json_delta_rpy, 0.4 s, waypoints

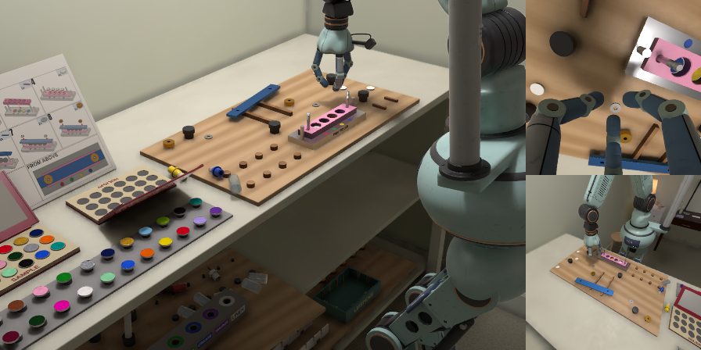R 426 -138 80, 0 1 -100, 17 99 1, 26, tips 0 -21 146, 18 11 146, -18 11 146. Base. Camera -527 1275 779, 56 -66 -50, -77 -64 -1

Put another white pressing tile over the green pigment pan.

{"arm": {"position": {"x": 47.5, "y": -118.0, "z": -17.5}, "rotation": {"roll": -0.3, "pitch": -0.2, "yaw": 7.0}, "thumb": {"thumb_x": 0.0, "thumb_y": -0.6, "thumb_z": 0.0}, "index": {"index_x": -0.5, "index_y": -0.5, "index_z": -0.3}, "middle": {"middle_x": -0.1, "middle_y": 0.1, "middle_z": 0.0}}}
